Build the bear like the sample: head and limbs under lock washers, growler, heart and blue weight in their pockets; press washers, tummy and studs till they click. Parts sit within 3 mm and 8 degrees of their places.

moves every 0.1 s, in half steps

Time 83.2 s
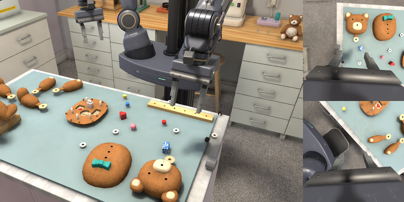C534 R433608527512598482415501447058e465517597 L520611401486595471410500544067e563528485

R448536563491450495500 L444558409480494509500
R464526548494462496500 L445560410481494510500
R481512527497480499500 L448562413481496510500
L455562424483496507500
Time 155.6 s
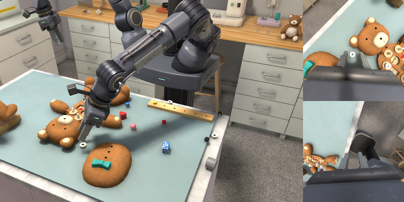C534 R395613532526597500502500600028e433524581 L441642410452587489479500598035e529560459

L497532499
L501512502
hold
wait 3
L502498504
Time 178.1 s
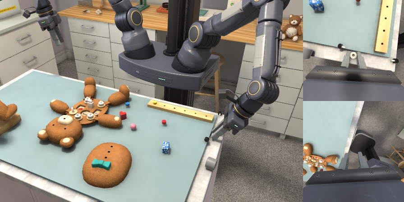C534 R395613532526597500502500600028e432524581 L552654425452587515529500596019e593549472

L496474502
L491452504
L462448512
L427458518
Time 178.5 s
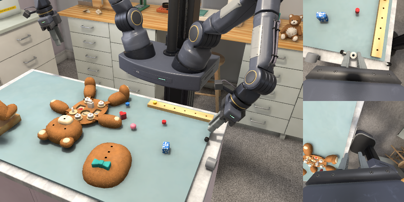C534 R395613532526597500502500600028e432524581 L546645426452587514529500596019e590544476

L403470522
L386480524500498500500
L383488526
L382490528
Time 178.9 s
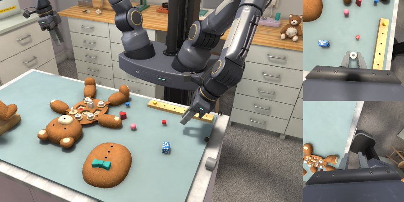C534 R395613532526597500502500600028e432524581 L521641431452587514528500596020e582541475

L385490527499498503500
L385490527
L383490526500498500500
L383490526
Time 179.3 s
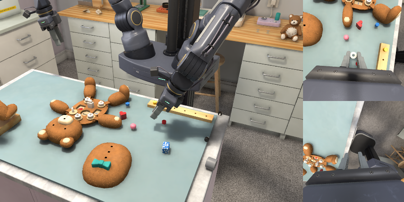C534 R395613532526597500502500600028e432524581 L496640436452587514527500596019e572540471

L383490526e427502485
L384490527
L385490527498498501500
L383490526
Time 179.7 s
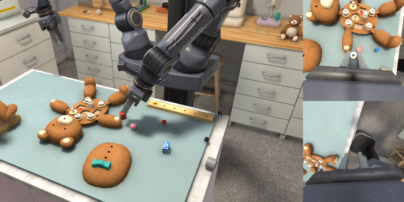C534 R395613532526597500502500600028e433524581 L470638442452587513526500597019e555541468

L383490526
L381490526501498502500
L383490526
L383490526498498501500
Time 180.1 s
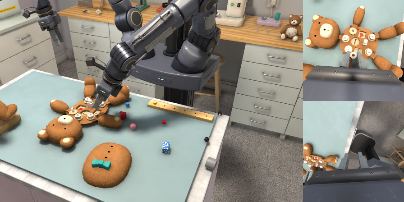C534 R395613532526597500502500600028e433524581 L445636447452587513525500597019e537545467

L385492527498498501500
L394500525
L423512517
L450520510
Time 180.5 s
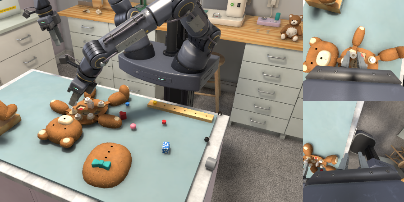C534 R395613532526597499502500600028e433524581 L424638451452587512524500597019e519551470

L480514504
L496504502
hold
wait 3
L504498500
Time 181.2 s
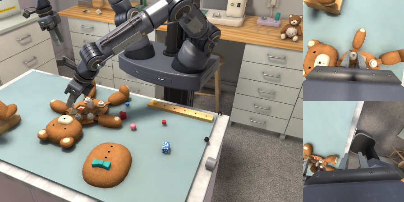C534 R395613532526597499502500600028e433524581 L422639451451586512524500597019e516553470

L506498500
hold
hold
hold
L500504500
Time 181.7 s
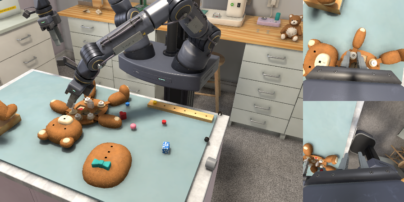C534 R395613532526597499502500600028e433524581 L422639451451586512524500597019e517553470

L499510498
L500512500
L502512499
L503514501
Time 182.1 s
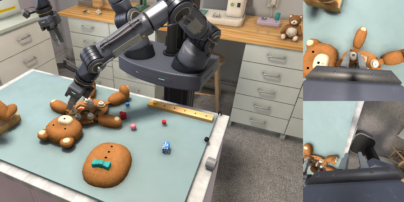C534 R395613532526597499502500600028e433524581 L422641451451586512524500597019e516554469

L503522501
L501526502
L501520502
L501522502
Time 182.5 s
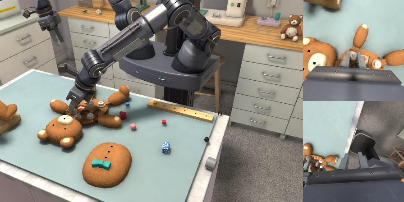C534 R395613532526597499502500600028e433524581 L422645451451586512524501597019e515556468

L503526501
L503528501
L503526501
L501514502
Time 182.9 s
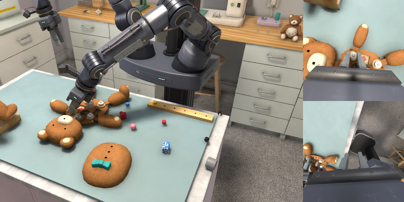C534 R395613532526597499502500600028e432524581 L422645451450586512524500597019e516557467

L501502502
L501500502
hold
hold
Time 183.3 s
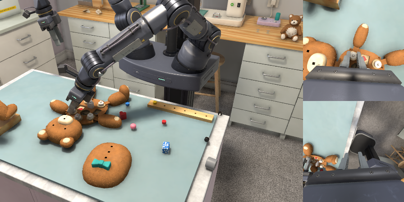C534 R395613532526597499502500600028e432524581 L422645451451586512524500597019e515556468

hold
L503498501
hold
hold
hold
L503498501500500500529
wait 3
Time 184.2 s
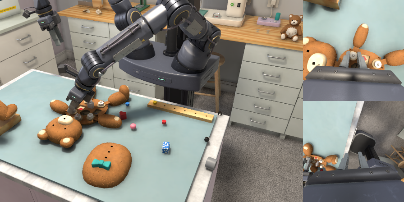C534 R395613532526597499502500600028e433524581 L422645451451586512525500597029e515556468

hold
hold
hold
L511482495
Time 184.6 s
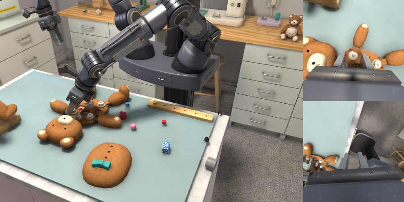C534 R395613532526597499502500600028e433524581 L422645451451587512524500597048e515556468

L526460489
L554458475501502502500
L585472460501506502500
L604486448501508502500
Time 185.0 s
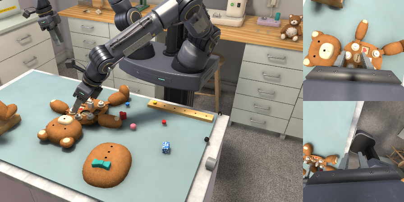C534 R395613532526597499502500600028e433524581 L433638446451586513526500597048e526551466

L610494447501508502500
L610498447501508502500
L610500447501506502500
L608500448501506502500
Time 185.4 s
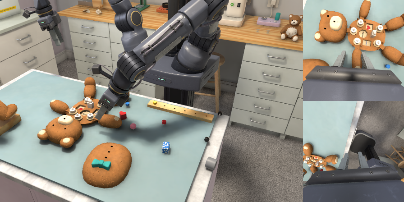C534 R395613532526597499502500600028e433524581 L457638434450585516531500595048e544550461

L608498448501508502500
L610498447500508500500
L610498447500508500500
L612500446503508501500
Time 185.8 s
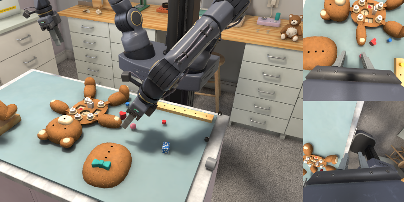C534 R395613532526597499502500600028e433524581 L480638423451585519537501593048e559551460

L609498445501506502500
L608498448501506502500
L608498448501508502500
L610500447501508502500
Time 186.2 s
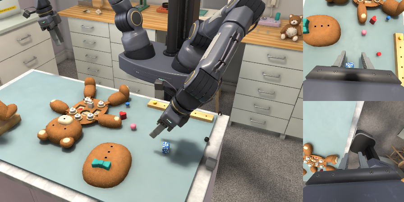C534 R395613532526597499502500600028e433524581 L504637411450584522542500591048e570555458

L610500447500506500500
L606500449500506500500
L608498448501508502500
L605502449503508501500
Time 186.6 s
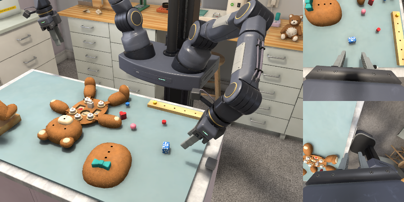C534 R395613532526597499502500600028e433524581 L527637399451583525546500589048e577563456

L603506450500506500500
L580516462500504500500
L557524476500504500500
L528520488
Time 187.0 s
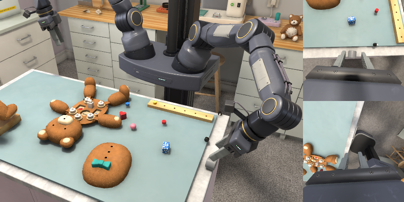C534 R395613532526597500502500600028e433524581 L545641391451583528550500587048e578576451

hold
hold
hold
L499498503
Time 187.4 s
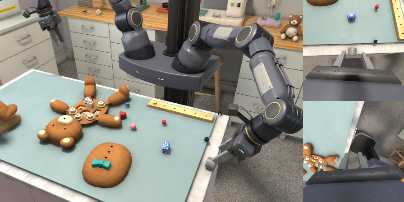C534 R395613532526597500502500600028e433524581 L546642390452583528550500587048e578577450

hold
L499498503
L497498503
hold
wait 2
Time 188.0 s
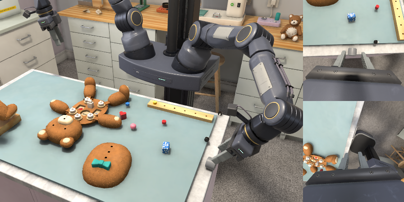C534 R395613532526597500502500600028e433524581 L546642390452583528550500587048e578577450

L499524498
L498548496500498500500
L499556498
L500544500
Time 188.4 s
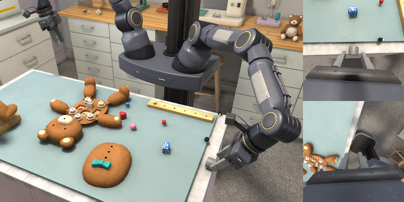C534 R395613532526597500502500600028e433524581 L546650389451583528549500587048e578582449

L501526502
hold
hold
hold
hold
